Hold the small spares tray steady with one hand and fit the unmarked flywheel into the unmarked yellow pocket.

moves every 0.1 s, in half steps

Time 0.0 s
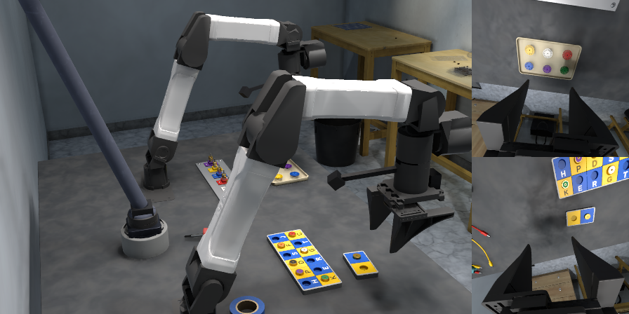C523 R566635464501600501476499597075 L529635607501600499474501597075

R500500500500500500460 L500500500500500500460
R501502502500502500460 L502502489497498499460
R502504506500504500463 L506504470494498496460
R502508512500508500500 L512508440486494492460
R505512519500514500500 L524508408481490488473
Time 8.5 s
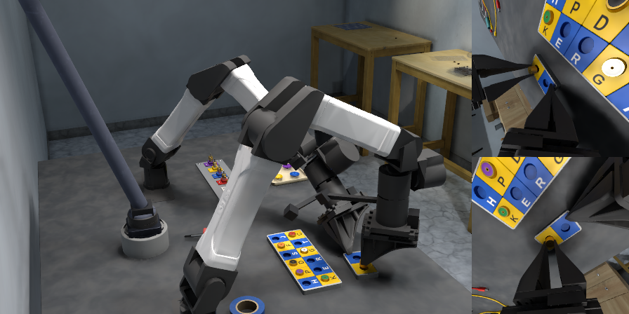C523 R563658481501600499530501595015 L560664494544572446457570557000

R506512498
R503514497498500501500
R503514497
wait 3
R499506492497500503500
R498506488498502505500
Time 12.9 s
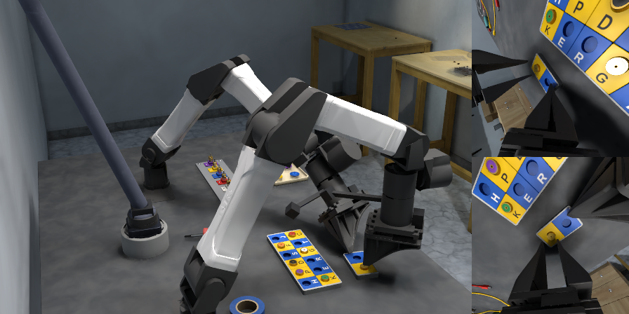C523 R564655479498600499532502595025 L560662494544572447457569558000

R503432439497496503500 L468450535
R502442435 L457448550
R497454439 L450452561
R493470453 L449460559
R494480466 L455470551
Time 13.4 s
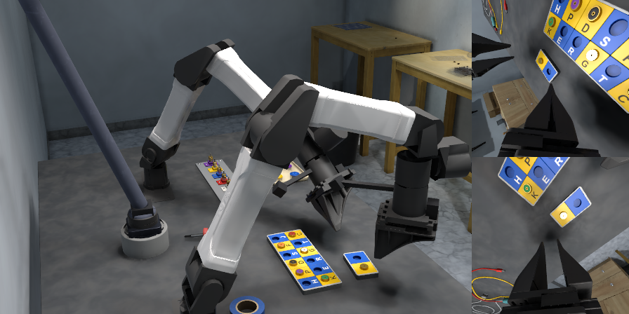C523 R566646470498600498532502595025 L554652502546572448457569557000

R494486479 L464480535
L474488522
L481494513
hold
hold
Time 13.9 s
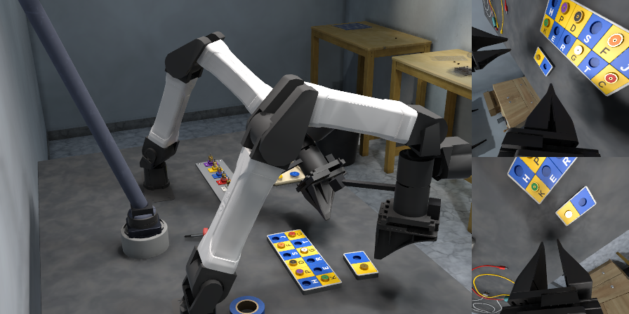C523 R565645468497600498531503595025 L550650507545572448456569558000

hold
hold
hold
hold
hold
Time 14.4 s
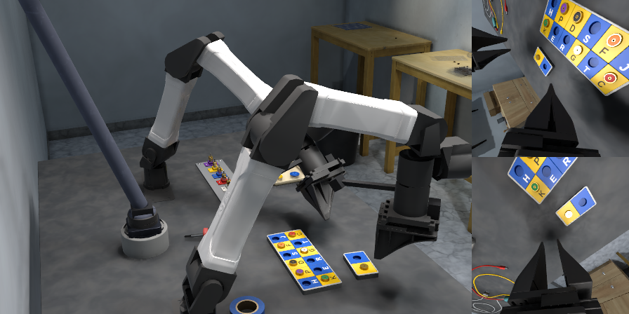C523 R565645468497600498531503595025 L550650507545572448457569558000

hold
hold
hold
hold
hold
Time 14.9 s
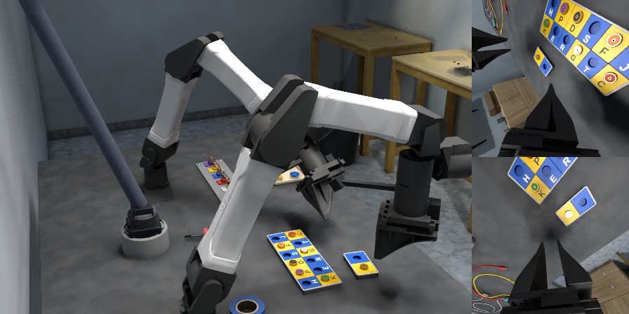C523 R565645468497600498531503595025 L550650507545572448457569558000

done
